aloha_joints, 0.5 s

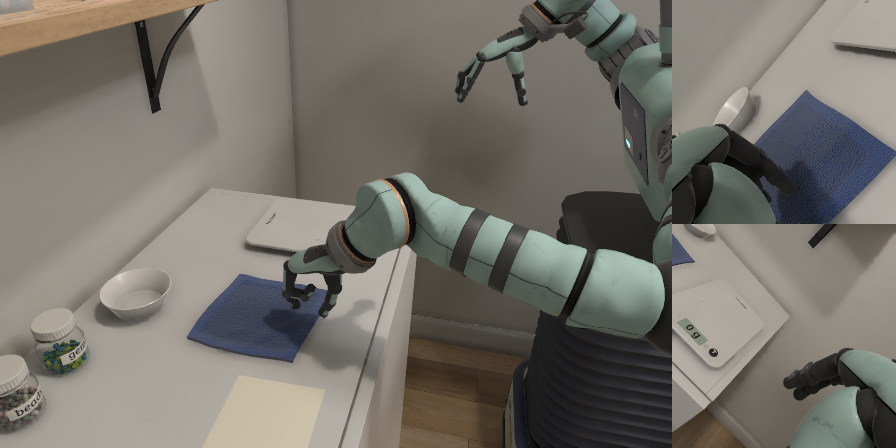R joints 144 34 -76 111 -125 114 -109, 397 81 1025, 0 0 -100, 100 0 0, 81, tips 13 -10 103, 18 89 104, 3 90 105. L joints 37 82 -11 94 90 -67 34, 601 454 834, 7 0 -100, -100 5 -7, 15, tips 13 -20 104, 13 -59 105, 5 -37 63. Torso joints 116. Camera 425 957 1270, 23 -83 -50, -96 -26 0
[0.643, 1.429, -0.194, 1.645, 1.576, -1.171, 0.602, 0.19, 0.013, -0.020, 0.104, 0.013, -0.059, 0.105, 0.005, -0.037, 0.063, 2.515, 0.588, -1.327, 1.939, -2.190, 1.996, -1.902, 1.00, 0.013, -0.010, 0.103, 0.018, 0.089, 0.104, 0.003, 0.090, 0.105, 0.116]

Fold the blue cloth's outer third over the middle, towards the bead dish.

[0.619, 1.371, -0.216, 1.612, 1.511, -1.115, 0.563, 0.19, 0.013, -0.019, 0.104, 0.013, -0.059, 0.105, 0.005, -0.037, 0.063, 2.513, 0.584, -1.331, 1.930, -2.190, 1.993, -1.907, 1.00, 0.013, -0.010, 0.103, 0.018, 0.089, 0.104, 0.003, 0.090, 0.105, 0.116]
